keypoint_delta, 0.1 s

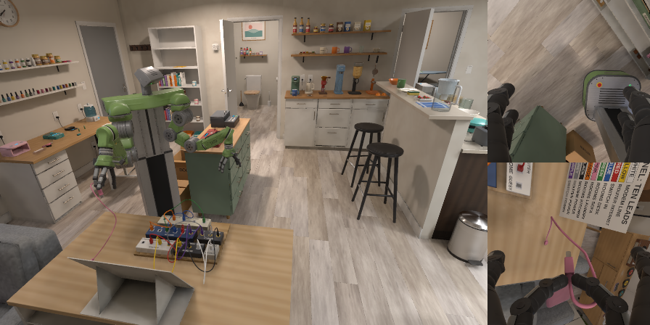R -673 611 1074, -7 86 -50, 8 -50 -86, 126, tips 18 -83 142, 18 82 143, -18 10 145, -18 -8 143. L -126 835 1700, 0 100 0, -82 0 -58, 126, tips 18 74 147, 18 -74 147, -18 -74 147, -18 74 147. Base. Camera 1775, -2 43 90, 100 4 0

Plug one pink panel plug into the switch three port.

R545539533463490471541491501t500500500i500500500m500487494r500514493 L500500500500500500500500500 B500500500
